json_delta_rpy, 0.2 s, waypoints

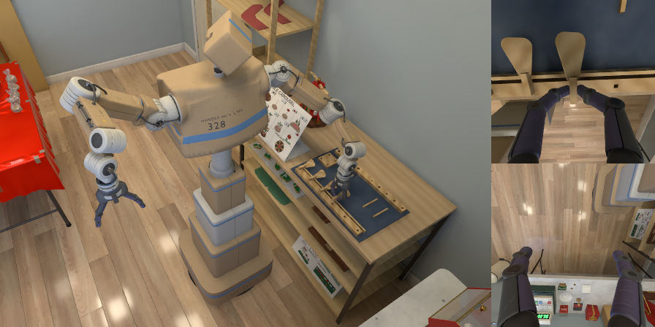R 287 -521 465, 0 0 -100, 0 100 0, 126, tips 0 -74 146, 0 74 147. L 396 421 73, 1 0 -100, 100 -1 1, 5, tips 0 12 145, 0 -10 146. Base. Camera 1076 -545 1417, -59 37 -72, 52 85 2

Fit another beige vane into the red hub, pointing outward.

{"right": {"position": {"x": 0.5, "y": -0.4, "z": -0.2}, "index": {"index_x": 0.0, "index_y": -0.1, "index_z": 0.0}}, "left": {"position": {"x": -21.4, "y": 10.2, "z": 27.7}, "rotation": {"roll": -0.1, "pitch": 0.8, "yaw": 6.5}, "grip": 0.00, "thumb": {"thumb_x": 0.0, "thumb_y": -22.8, "thumb_z": -12.3}, "index": {"index_x": 0.0, "index_y": 33.4, "index_z": -21.4}}, "base": {"forward": -0.1, "left": 0.0, "turn_left": 0.0}}
